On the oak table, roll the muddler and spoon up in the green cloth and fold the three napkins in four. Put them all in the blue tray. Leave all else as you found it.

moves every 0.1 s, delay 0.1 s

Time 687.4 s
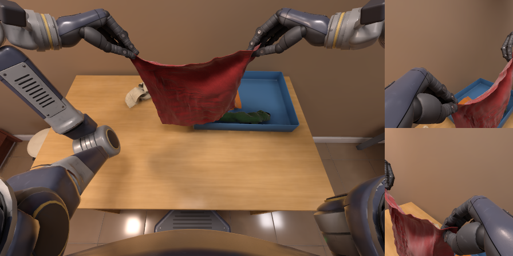C560 R537565339436577501461466585000t514547621i522555625m504554625r487549621l473551609e626546254 L463566339564577502461535415000t517456624i522448626m505456625r487453622l472451610e435609298 E500560

hold
hold
hold
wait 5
B500500501
B498499508
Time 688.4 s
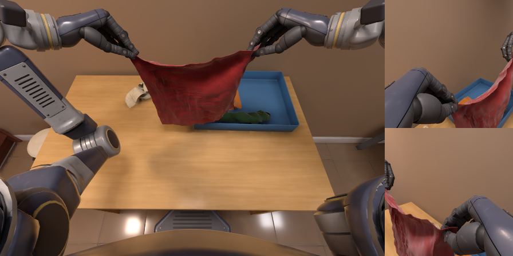C560 R537565339436577501461466585000t514547621i522555625m504554625r487549621l473551609e626546254 L463566339564577502461535415000t517456624i522448626m505456625r487453622l472451610e435609298 E500560

B494497518
R498499498 B491494528
B488492537
R500499497 B486491546
B483489554
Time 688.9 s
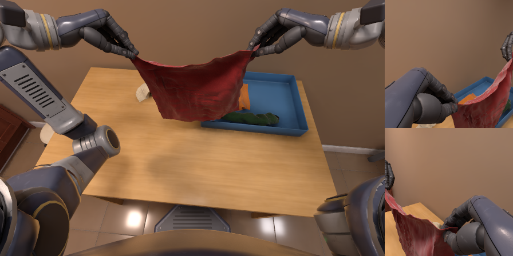C560 R537565339436577501461466585000t514547621i522555625m504554625r487549621l473551609e626546252 L463566339564577502461535415000t517456624i522448626m505456625r487453622l472451610e436609300 E500560

B481487561
B479486567
B479486571
B478485575
B477484577
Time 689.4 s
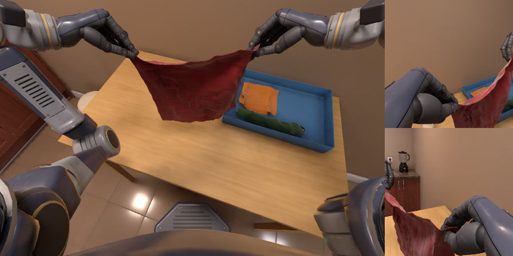C560 R537565339436577501461466585000t514548621i522555625m504554625r487549621l473551609e626546252 L463566339564577502460535415000t518456625i522448626m505456624r487453622l472451610e436609301 E500560

B476484578
B476484577
B477484575
B478485571
B480486567
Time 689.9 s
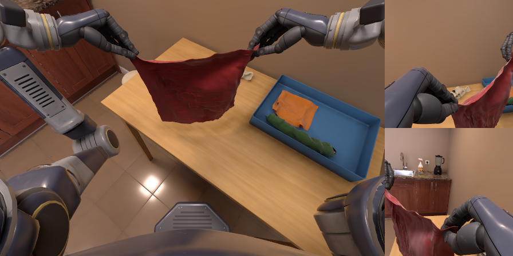C560 R537565339436577501461466585000t514548621i522555625m504554625r487549621l473551609e626546252 L463566339564577502460535415000t518456625i522448626m505457624r487453622l472451610e436609301 E500560

B482488561
L500500500 B484489554
B486491546
B488493538
B491495528
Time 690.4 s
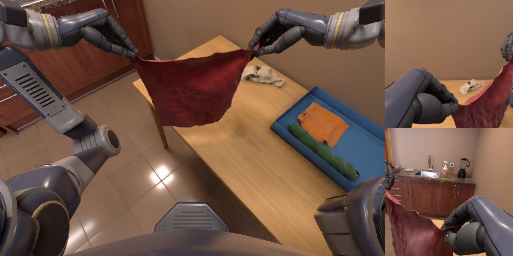C560 R537566339436577501461466585000t514548621i522555625m504554625r487549621l473551609e626546253 L463566339564577502460535415000t518456625i522448626m505457624r487453622l472451610e435609300 E500560

B494496518
B497498508
hold
hold
hold
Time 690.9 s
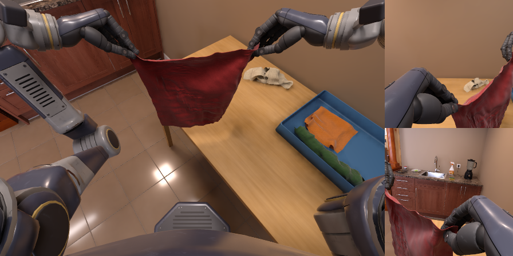C560 R537566339436577501461466585000t514548621i522555625m504554625r487549621l473551609e626546255 L463566339564577502460535415000t518456625i522447626m505457624r487453622l472451610e435609298 E500560

hold
hold
hold
hold
hold
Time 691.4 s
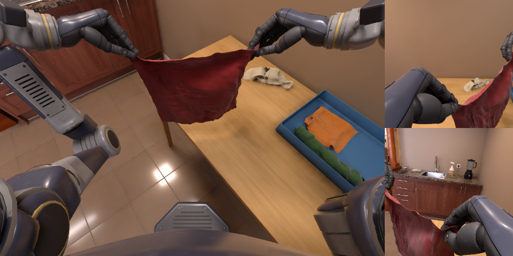C560 R537565339436577501461466585000t514548621i522555625m504554625r487549621l473551609e626546254 L463566339564577502460535415000t518456625i522447626m505457624r487453622l472451610e435609298 E500560

R504500501 L505500496e497503497
R509500504501499500500 L512500492501500500500e494505493
R513500506502498500500 L518500489e494507491
R517501508502497499500 L522501487502500501500e496507491
R520502510502497499500 L527502485e495507491
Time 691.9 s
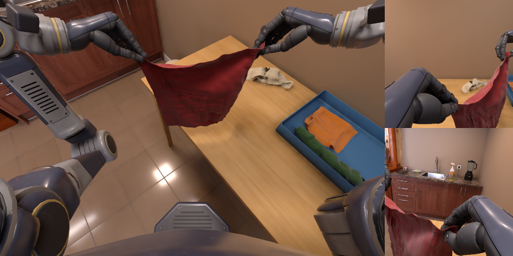C560 R542566342436577501459465584000t514548621i522555625m504554625r487549621l473551609e626549255 L470566336564577502460536415000t518456625i522448626m505457624r487453622l472451610e433611296 E500560

R522502511502496499500 L530502483502500500500e493506491
R524502512502496499500 L531502482502500500500e496506493
R525502513502496499500 L533502481502500500500e504504496
R526502514502497499500 L535502481502501500500
R526502514502497499500 L535502481502501501500
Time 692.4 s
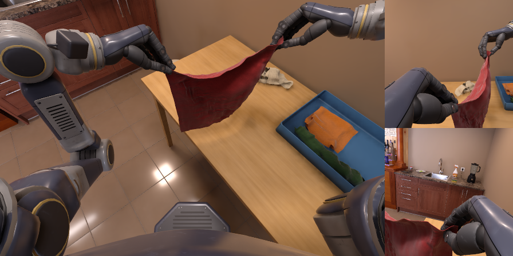C560 R555567349437578500452462579000t514548621i522555625m504554625r487549621l473551609e626557258 L488568327563578505459538417000t518456625i522448626m505457624r487453622l472451610e431614292 E500560

R526502513503496500500 L534502481502500501500
R524502512503496500500e495516517 L532501482502500500500
R522502511502497499500 L529501483502500500500
R519501510502497499500 L526502484502500500500
R516501508502497499500 L522501486502500500500
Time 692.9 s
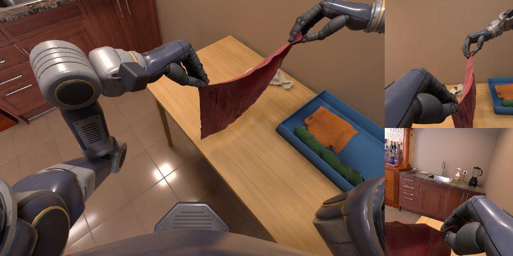C560 R569569356438578499447459574000t514548621i522555625m504554625r487549621l473551609e624564265 L506569317562578508458541419000t518456625i522448626m505457624r487453622l472451610e439614293 E500560

R513500507 L518501489502500500500
R509500505501499500500 L513500492
R505500502 L507500494
L502500496
R499499499
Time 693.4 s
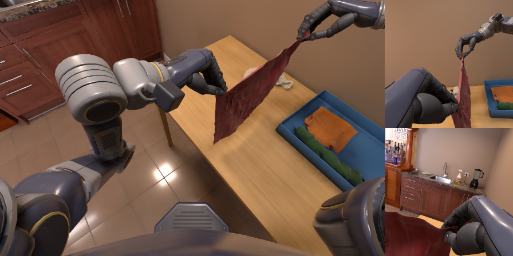C560 R575570360438578499445458572000t514548621i522555625m504554625r487549621l473551609e622564270 L514570313562578509458542419000t518456625i522448626m505457624r487453622l472451610e444614294 E500560

hold
hold
L499499499
hold
hold
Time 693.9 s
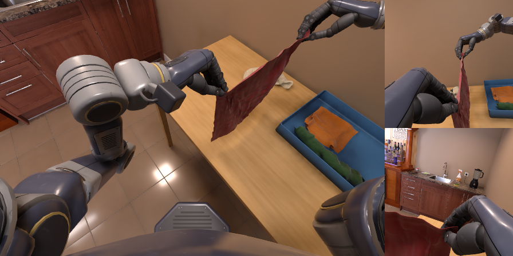C560 R575570360438578499445458572000t514548621i522555625m504554625r487549621l473551609e622564270 L514570313562578509458542420000t518456625i522448626m505457624r487453622l472451610e445614294 E500560

hold
hold
hold
hold
hold
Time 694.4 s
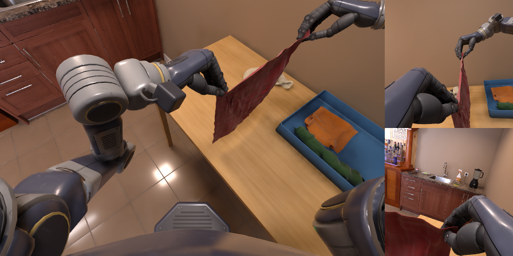C560 R575570360438578499445458572000t514548621i522555625m504554625r487549621l473551609e622564270 L514570313562578509458542419000t518456625i522448626m505457624r487453622l472451610e445614294 E500560

hold
hold
hold
hold
hold
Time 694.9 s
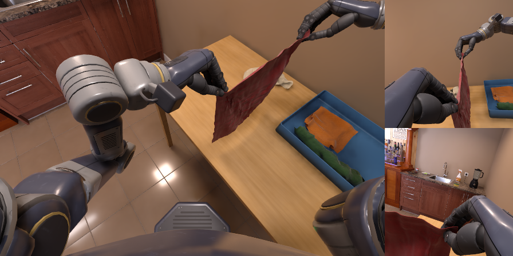C560 R575570360438578499445458572000t514548621i522555625m504554625r487549621l473551609e622564270 L514570313562578509458542419000t518456625i522448626m505457624r487453622l472451610e445614294 E500560

hold
hold
hold
R496501497 L495502497
R493503495 L492504495
R490505494 L489506493500499500500
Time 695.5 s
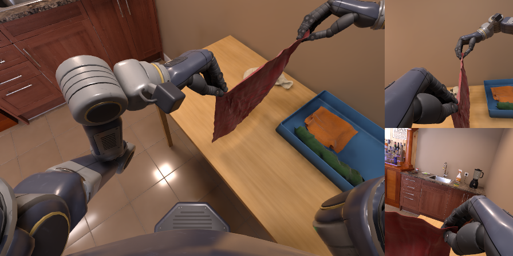C560 R575570359438578499445458572000t514548621i522555625m504554625r487549621l473551609e622565270 L514570313562578509458542419000t518456625i522448626m505457624r487453622l472451610e444615293 E500560

R488507493500501500500e502502493 L487508492
R487509493e502503492 L486509493500499501500
R487510494500501500500 L486510493
R488511496500501500500 L486511495500499500500
R489511497500501500500 L487511497
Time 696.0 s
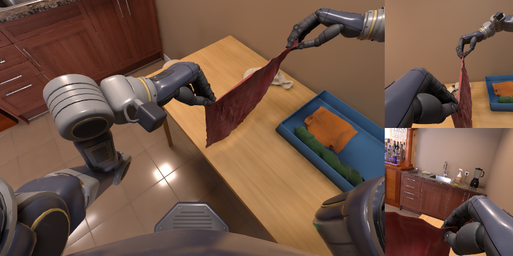C560 R569575357438578499446458573000t514548621i522555625m504554625r487549621l473551609e623567266 L507575310561579510459542419000t518456625i522447626m505457624r487453622l472451610e441620286 E500560

R491511499500501500500 L490511499500499500500
R492510502501501500500 L492511502500498500500
R492510506501501500500 L492511505501498500500
R491511509501502499500 L491512508501498501500
R489511511502502499500 L489512511500498501500
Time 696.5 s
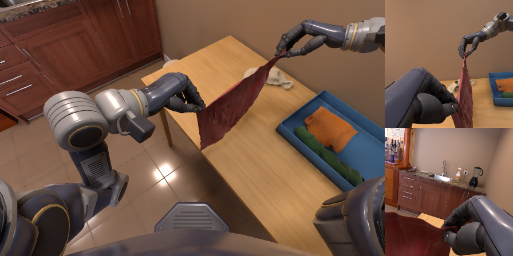C560 R564581358438578501448457574000t514548621i522555625m504554625r487549621l473551609e623572266 L502581311561578512462542418000t518456625i522447626m505457624r487453622l472451610e440627273 E500560

R488511513502502500500 L487512513500497501500
R487512514502502500500e495504512 L486512514501497501500
R487512514502502499500 L487512515501497501500
R487511514502502499500 L487512514501497502500
R487512514502503500500 L487512514500497502500
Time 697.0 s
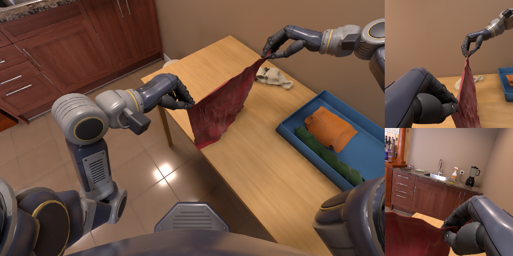C560 R558589366439579506450456574000t514548621i522555625m504554625r487549621l473551609e620575271 L496588319558580516465542417000t518456625i522447626m505457624r487453622l472451610e440630262 E500560

R486513516502503500500 L485513516500497501500
R485514517502503500500 L484515517501496500500
R484514517502504500500e492505513 L484515517501496501500
R484514517502504499500 L485514517501496501500
R486512516502504499500 L486513516500497501500
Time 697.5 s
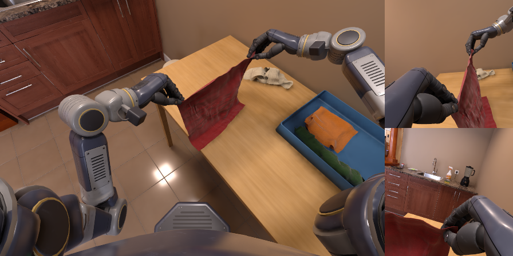C560 R550597376439578512454453576000t514548621i522555625m504554625r487549621l473551609e616579278 L489596329555581520469542415000t518456625i522447626m505457624r487453622l472451610e441631256 E500560

R487511513502503500500 L487511513500497501500
R491507509501502500500 L490507509
R494504505501502500500 L494505506501498500500
R497501502 L497502502
hold
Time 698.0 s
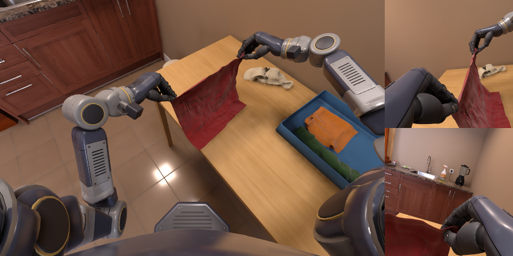C560 R545602383440579517458452577000t514548621i522555625m504554625r487549621l473551609e612582282 L483602336553581523473542414000t518456625i522447626m505457624r487453622l472451610e442632253 E500560

hold
hold
hold
hold
hold
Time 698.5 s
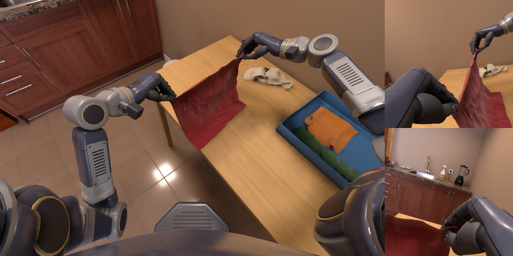C560 R545602383440578517458451577000t514548621i522555625m504554625r487549621l473551609e612582283 L483602336553581523473543414000t518456625i522447626m505457624r487453622l472451610e442632253 E500560

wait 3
R498498499 L496496500
R496497499 L493492502
R494497500 L491490504
R493497501500501499500 L490489505
R492497501 L488489507
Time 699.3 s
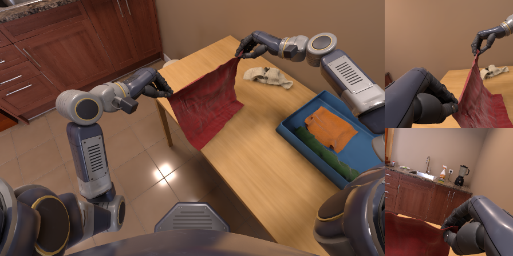C560 R543601384441578517459451577000t514548621i522555625m504554625r487549621l473551609e612581283 L480599338553581523473543414000t518456625i522447626m505457624r487453622l472451610e440631257 E500560

R492497501 L488490508
R493497503 L489492508
R494498504500501500500 L490494508
R494501506e496497507 L490499509
R493504507501502500500e495499508 L491504510500499500500
